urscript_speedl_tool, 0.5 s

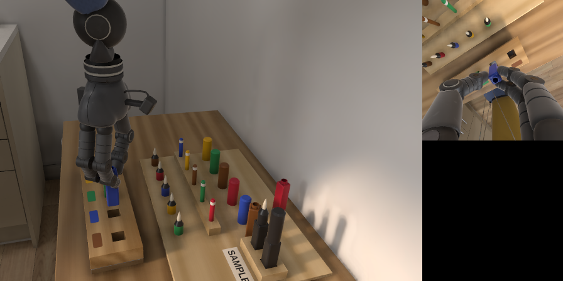R -158 378 563, 0 100 0, -27 0 -96, 13, tips 0 -19 177, 15 18 179, -15 16 177. Camera 517, 3 47 88, 100 -6 0

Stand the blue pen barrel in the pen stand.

speedl(in_tool([-0.002, -0.003, 0.039, -0.03, 0.03, -0.02]), a=5)
rq_move(254)
set_thumb([0.000, 0.000, 0.000])
set_index([0.000, 0.000, 0.000])
set_middle([0.000, 0.000, 0.000])
